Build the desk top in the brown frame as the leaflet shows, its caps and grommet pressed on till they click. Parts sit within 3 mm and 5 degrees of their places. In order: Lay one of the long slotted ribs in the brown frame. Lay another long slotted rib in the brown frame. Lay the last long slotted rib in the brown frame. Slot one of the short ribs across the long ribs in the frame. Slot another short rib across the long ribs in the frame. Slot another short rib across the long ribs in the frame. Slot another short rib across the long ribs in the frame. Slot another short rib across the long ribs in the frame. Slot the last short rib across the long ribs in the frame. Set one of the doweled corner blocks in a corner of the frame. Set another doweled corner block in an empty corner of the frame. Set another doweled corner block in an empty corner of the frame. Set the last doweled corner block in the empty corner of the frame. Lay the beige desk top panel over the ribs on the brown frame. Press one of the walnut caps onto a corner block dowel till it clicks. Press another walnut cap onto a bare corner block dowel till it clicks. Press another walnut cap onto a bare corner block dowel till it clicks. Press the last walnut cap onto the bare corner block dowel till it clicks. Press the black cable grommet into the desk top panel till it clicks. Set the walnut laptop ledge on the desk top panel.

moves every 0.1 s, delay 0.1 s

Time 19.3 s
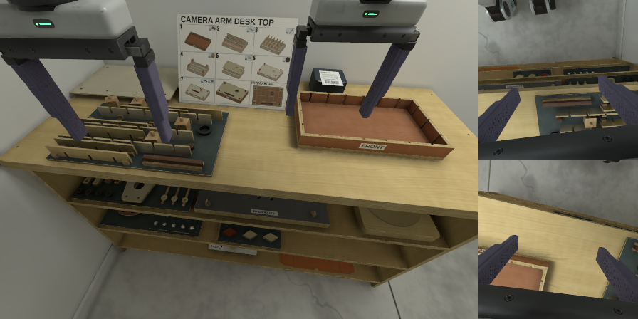C547 R539557331500600500400500504128e593501281 L452555312500600500400500504128e388501275 E503547

hold
B500500494
B500500479
R501500500 L501500500 B500500462
B500500452
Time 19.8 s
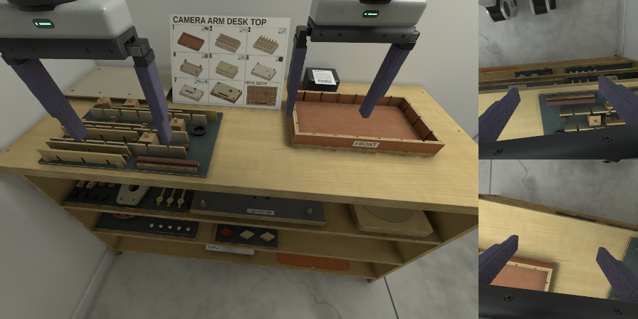C547 R539557331500600500400500504128e594501281 L452555312501600500400501504128e388501275 E503547

B500500455
L500500500 B500500468
B501500487
L498500500 B509500499
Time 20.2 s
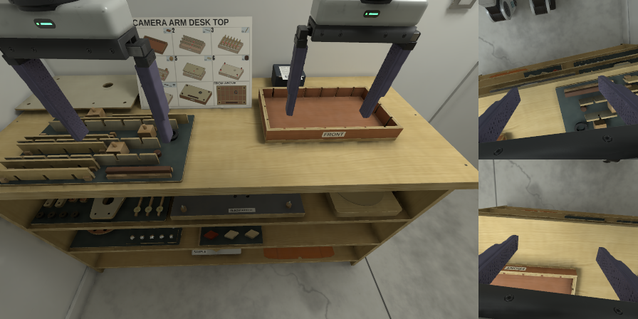C547 R539557332500600500400500504128e593501281 L452555312500600500400500504128e388501275 E503547

B522500502
B537500501
B548500500
B556500499
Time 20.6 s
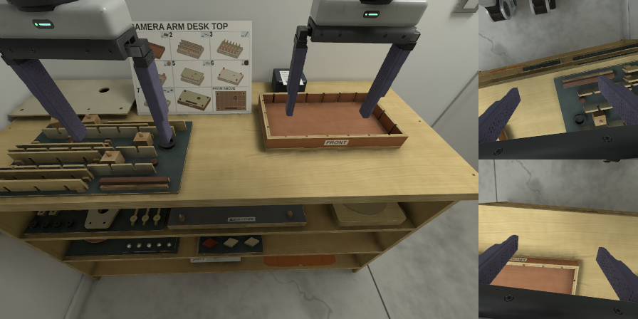C547 R539557332500600500400500504128e593501278 L452555312500600500400500504128e387501272 E503547

B558500499
B557500500
B552500500
B543500500
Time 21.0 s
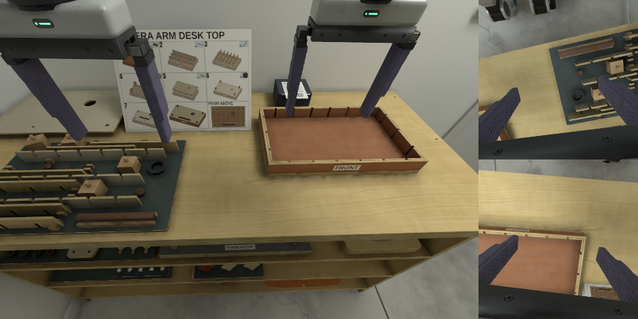C548 R539557331500600500400500504128e594501281 L452555312500600500400500504128e388501275 E503547

B530500500
B515500500
B503500505
B499500517
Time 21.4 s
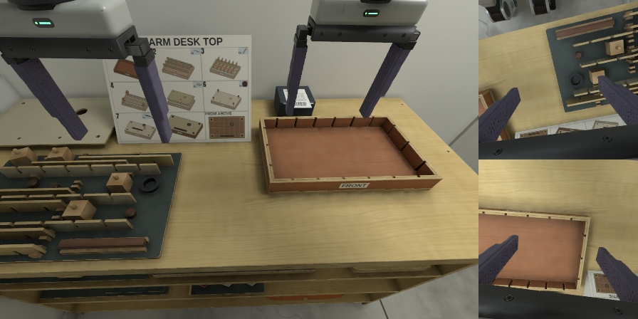C548 R539557331500600500400500504128e593501281 L452555312500600499400500504128e388501275 E503547

B499500528
R498500501 B500500529
B500500518
R501500500
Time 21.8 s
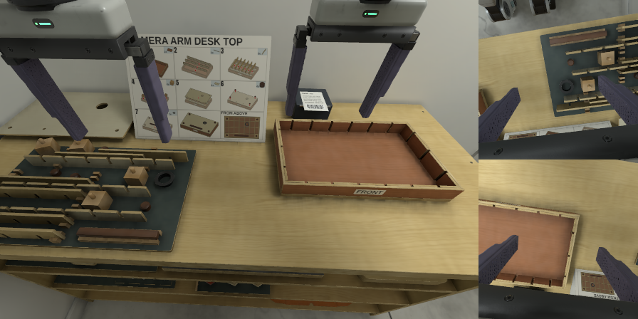C547 R538557331500600500400500504128e594501281 L452555312501600500400501504128e388501275 E503547

hold
hold
hold
hold
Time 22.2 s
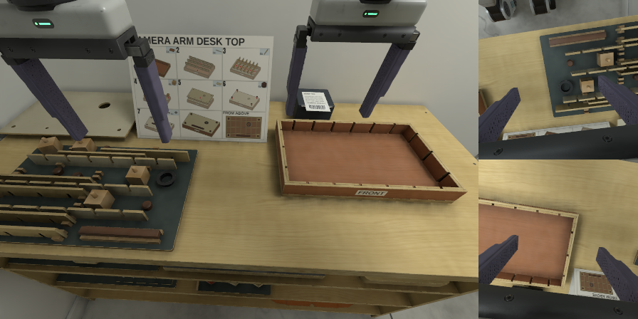C547 R539557332500600500400500504128e593501281 L452555312500600500400500504128e388501275 E503547

hold
E501500
E514499
E541498
E575497
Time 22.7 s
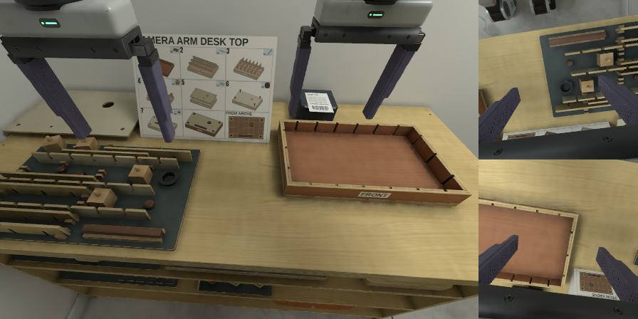C547 R545557329500600500401500510128e596501275 L457555314500600500401500510128e391501281 E506547

E602497
E614496
E607496
E581497
